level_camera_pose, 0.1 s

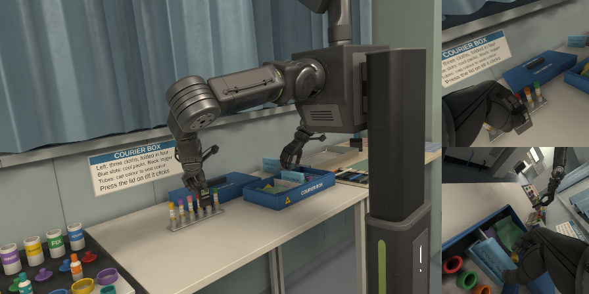R 264 365 1326, -15 97 17, -77 0 -64, 38, tips 13 14 104, 18 64 105, 4 64 105, -11 65 102, -23 67 92. L -93 337 1064, 32 92 20, 52 1 -85, 11, tips 13 -27 105, 18 -51 105, 3 -51 105, -10 -49 101, -23 -47 92. Base. Camera 473, -2 19 98, 99 10 0
R566591582485597517423500436038t500500500i500500500m500500500r500500500l500500500 L477584516532592520552501415011t500500500i500500500m500500500r500500500l500500500 B500500500

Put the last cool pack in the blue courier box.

R567590585485597518422500437041t500498500i500502500m500502500r500502500 L477584516532592520552501415000t501483494i499511496m499503498r500503499
